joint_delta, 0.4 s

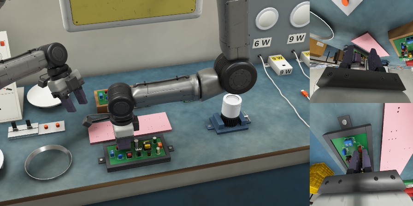R joints -9 13 -84 98 -8 -85 -5, 10 35 860, 0 0 -100, 100 0 0, 9. L joints -11 38 -43 116 46 -82 86, 157 159 920, -35 -29 -89, 64 -77 0, 40. Torso joints 603. Base. Camera -817 129 1703, 75 -17 -64, -23 -97 0

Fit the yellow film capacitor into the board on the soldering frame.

R500500500498500502500515 B500500500
